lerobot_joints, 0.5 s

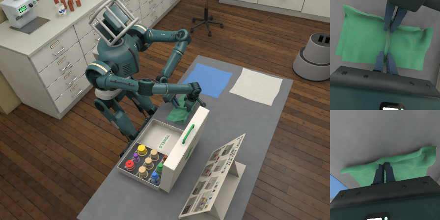R joints 96 -1 -122 55 -55 75 49, 507 4 19, -21 2 -98, -4 -100 -1, 6. L joints 101 9 -122 112 -122 67 115, 425 2 18, 48 -1 -87, -2 -100 0, 10. Torso joints 333. Base. Camera 1033 -1070 1343, -37 56 -74, 88 48 -8
{"right_j1.pos": 95.6, "right_j2.pos": -1.4, "right_j3.pos": -122.1, "right_j4.pos": 55.3, "right_j5.pos": -55.0, "right_j6.pos": 75.0, "right_j7.pos": 49.0, "right_grip.pos": 6, "left_j1.pos": 101.0, "left_j2.pos": 8.6, "left_j3.pos": -121.6, "left_j4.pos": 112.5, "left_j5.pos": -122.0, "left_j6.pos": 67.1, "left_j7.pos": 114.6, "left_grip.pos": 9, "t1.pos": 332.8, "forward.pos": 0.0, "left.pos": 0.0, "turn_left.pos": 0.0}

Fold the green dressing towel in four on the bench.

{"right_j1.pos": 99.7, "right_j2.pos": -0.9, "right_j3.pos": -120.2, "right_j4.pos": 57.2, "right_j5.pos": -53.8, "right_j6.pos": 78.2, "right_j7.pos": 49.8, "right_grip.pos": 0, "left_j1.pos": 106.2, "left_j2.pos": 11.1, "left_j3.pos": -118.4, "left_j4.pos": 115.4, "left_j5.pos": -115.9, "left_j6.pos": 68.1, "left_j7.pos": 111.5, "left_grip.pos": 5, "t1.pos": 332.9, "forward.pos": 0.0, "left.pos": 0.0, "turn_left.pos": 0.0}
